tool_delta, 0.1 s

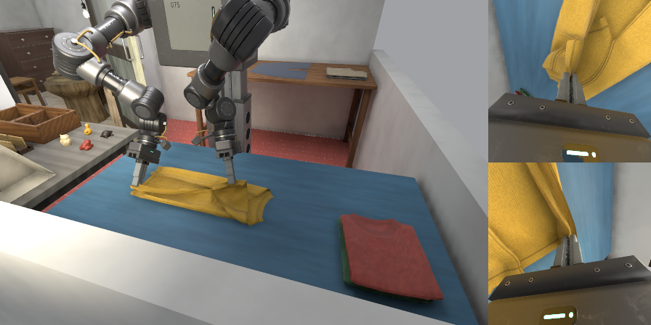R -352 487 643, -20 74 -65, -22 -68 -70, 4. L -44 454 607, 15 88 -46, 7 45 89, 3. Base. Camera 527, -1 54 84, 100 1 0

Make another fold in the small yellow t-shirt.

R499493500495500500496 L500516515504509496498 B500500500
